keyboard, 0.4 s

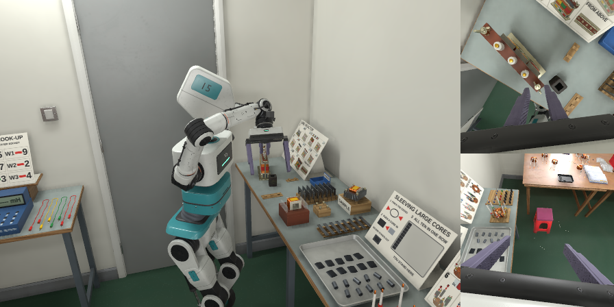R 125 593 1251, 6 77 -64, -100 0 -10, 128. L 173 869 2093, 0 100 0, 82 0 -57, 35. Base. Camera 1060, -2 38 92, 100 5 0

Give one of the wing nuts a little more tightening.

L> d2 f29 w1 q3
